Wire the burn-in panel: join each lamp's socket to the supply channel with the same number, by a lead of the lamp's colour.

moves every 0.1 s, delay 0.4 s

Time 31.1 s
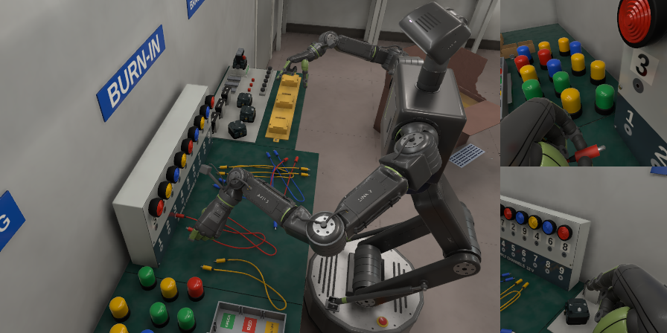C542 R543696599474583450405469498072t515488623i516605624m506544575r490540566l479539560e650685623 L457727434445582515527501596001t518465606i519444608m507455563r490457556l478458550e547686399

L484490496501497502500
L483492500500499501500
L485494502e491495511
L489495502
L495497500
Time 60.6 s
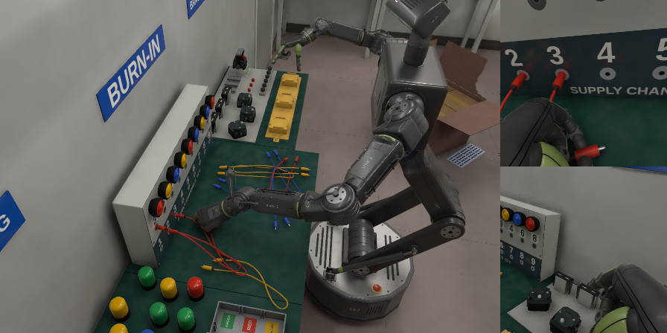C542 R540696633476583449405469494072t515488623i516605624m506544575r490540566l479539560e646685661 L465756472487590542596500529000t518465606i520444608m506456563r490459557l478459551e560688427

L501478501501496501500t501493496i501508496r499499499
L501482501501492501500
L502484503502489501500
L503484504503486501500t501492496
L503482505503484501500e499498500
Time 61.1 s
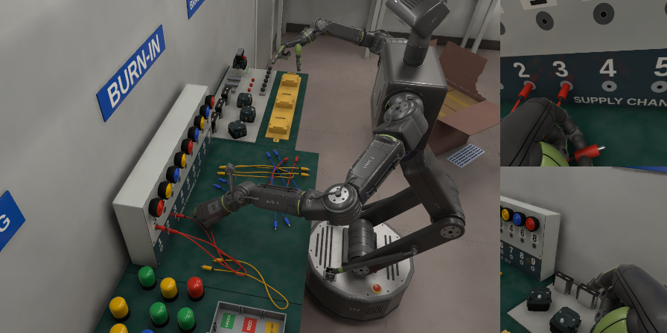C542 R540696633476583449405469494072t515488623i516605624m506544575r490540566l479539560e646685661 L465748472486589542595500531001t518465606i519444608m506455563r490457556l478458551e561685424

L503480507503482502500
L504480509503482502500
L504482512503482502500t501491496
L505484514502481503500t501489495i502510495
L505485515502481503500t501491496i502508496
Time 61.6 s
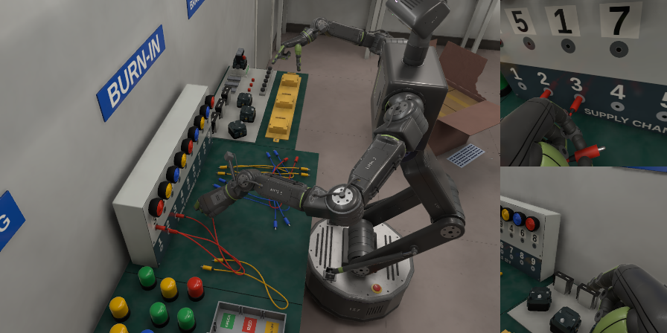C542 R540696633476583449405469494072t515488623i516605624m506544575r490540566l479539560e646685661 L465739474474587541585500553001t518465606i519444608m506455562r490457555l478458550e562685424

L506487517502482503500t501489495i502510495
L505488518502482503500t502488493i502512493
L504490518502482503500t502486492i502513492
L503490518502482503500t502488493i502511493e482506528
L501490517501483503500t501489494i501511494
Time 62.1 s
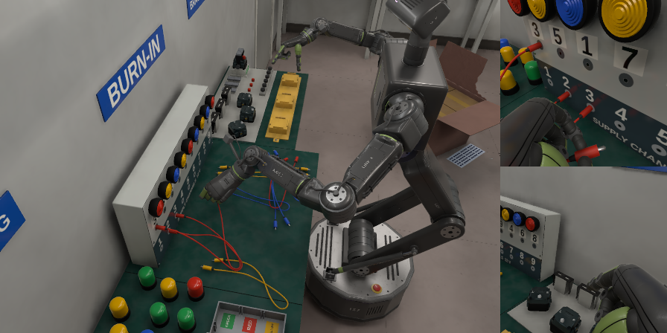C542 R540696633476583449405469494072t515488623i516605624m506544575r490540566l479539560e646685661 L467729481455583532559501581001t517465606i519444608m506455562r490457555l478458550e557689430

L499491515501485502500t501492496i502507496
L496492512501487502500
L494493510501490502500
L489492508500493501500
L485493507500496500500
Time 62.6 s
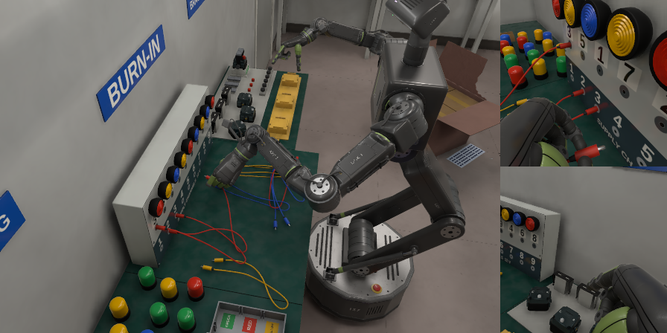C542 R540696633476583449405469494072t515488623i516605624m506544575r490540566l479539560e646685661 L467725490443580520533500594001t518465606i519444608m506455562r490457555l478458550e548693445

L485494504
L488496502
L493497500500500501500
hold
hold
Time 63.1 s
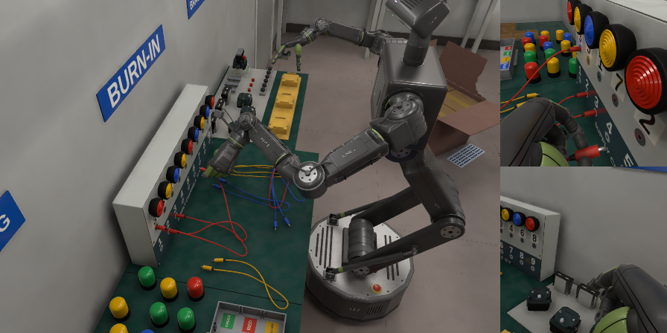C542 R540696633476583449405469494072t515488623i516605624m506544575r490540566l479539560e646685661 L460721495440579512519500598001t518465606i520444608m506455562r490457555l478458550e543692456

hold
hold
hold
L501500498
hold
hold
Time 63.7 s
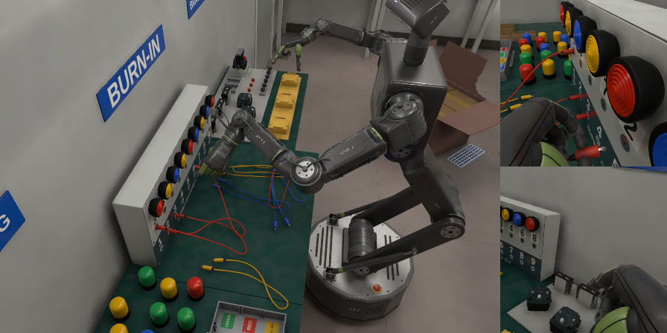C542 R540696633476582449405469494072t515488623i516605624m506544575r490540566l479539560e646685661 L458720495439578512519500598001t518465606i520444608m506455562r490457555l478458550e543692457

hold
L497500499
L493502499
L492502500
L492502500
L492501500
L492500500
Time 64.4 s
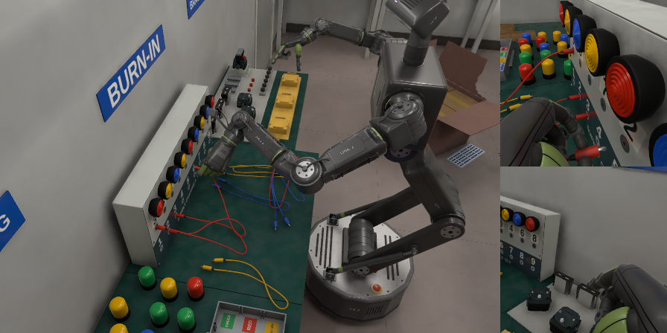C542 R540696633476582449405469494072t515488623i516605624m506544575r490540566l479539560e646685661 L456721495439579512519500598001t518465606i520444608m506455562r490457555l478458550e542692458

L494499500
L495499500
L496498500e497495504
L496498500
L497496501t503490495i500509495
